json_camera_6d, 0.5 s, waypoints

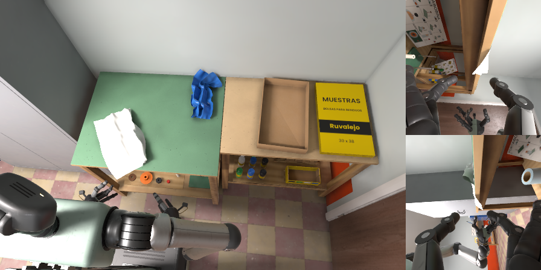R -223 308 1359, -63 -68 37, 7 42 91, 52, tips 0 -36 145, 23 103 129, 0 34 147, -23 103 129. L -499 267 1447, 66 -70 28, -7 -43 -90, 62, tips 0 41 145, 23 -103 129, 0 -39 146, -23 -102 130. Base. Camera 2150, -6 -43 -90
{"right": {"position": [-0.223, 0.308, 1.359], "rotation": [0.771, -0.599, 0.216, 0.071, 0.418, 0.905], "gripper": 0.052, "thumb": [0.000, -0.036, 0.145], "index": [0.023, 0.103, 0.129], "middle": [0.000, 0.034, 0.147], "ring": [-0.023, 0.103, 0.129]}, "left": {"position": [-0.499, 0.267, 1.447], "rotation": [-0.747, -0.576, 0.331, -0.069, -0.428, -0.901], "gripper": 0.062, "thumb": [0.000, 0.041, 0.145], "index": [0.023, -0.103, 0.129], "middle": [0.000, -0.039, 0.146], "ring": [-0.023, -0.102, 0.130]}, "base": [0.000, 0.000, 0.000]}

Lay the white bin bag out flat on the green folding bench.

{"right": {"position": [-0.224, 0.308, 1.359], "rotation": [0.771, -0.599, 0.217, 0.071, 0.420, 0.905], "gripper": 0.052, "thumb": [0.000, -0.036, 0.145], "index": [0.023, 0.102, 0.129], "middle": [0.000, 0.034, 0.147], "ring": [-0.023, 0.102, 0.129]}, "left": {"position": [-0.477, 0.244, 1.453], "rotation": [-0.764, -0.558, 0.323, -0.069, -0.428, -0.901], "gripper": 0.046, "thumb": [0.000, 0.033, 0.145], "index": [0.023, -0.103, 0.129], "middle": [0.000, -0.030, 0.146], "ring": [-0.023, -0.103, 0.129]}, "base": [0.000, 0.000, 0.000]}
